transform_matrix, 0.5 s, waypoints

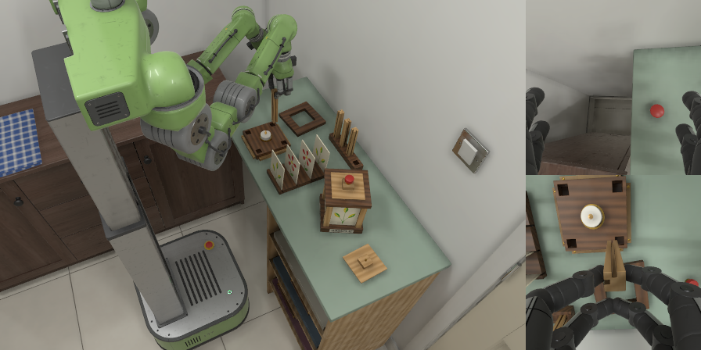R 505 149 189, 0 -1 -100, 5 100 -1, 10, tips 18 -12 145, 18 15 145, -18 4 145, -18 -5 145. L 587 383 169, 53 21 -82, 2 -97 -23, 126, tips 18 74 147, 18 -74 147, -18 -74 147, -18 74 147. Base. Camera -15 -841 1188, 25 55 -80, 91 -42 -1
right matrix: -0.999 0.047 -0.003 0.505 0.047 0.999 -0.008 0.149 0.003 -0.008 -1.000 0.189; gripper: 0.010; thumb: 0.018 -0.012 0.145; index: 0.018 0.015 0.145; middle: -0.018 0.004 0.145; ring: -0.018 -0.005 0.145
left matrix: 0.849 0.019 0.528 0.587 -0.108 -0.972 0.208 0.383 0.518 -0.234 -0.823 0.169; gripper: 0.126; thumb: 0.018 0.074 0.147; index: 0.018 -0.074 0.147; middle: -0.018 -0.074 0.147; ring: -0.018 0.074 0.147
base: 0.000 0.000 0.000

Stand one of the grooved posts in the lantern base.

right matrix: -1.000 0.021 -0.001 0.499 0.021 1.000 0.003 0.162 0.001 0.003 -1.000 0.170; gripper: 0.000; thumb: 0.018 0.023 0.121; index: 0.018 -0.035 0.105; middle: -0.018 -0.042 0.101; ring: -0.018 0.041 0.102
left matrix: 0.848 0.019 0.529 0.587 -0.109 -0.972 0.208 0.382 0.518 -0.234 -0.823 0.169
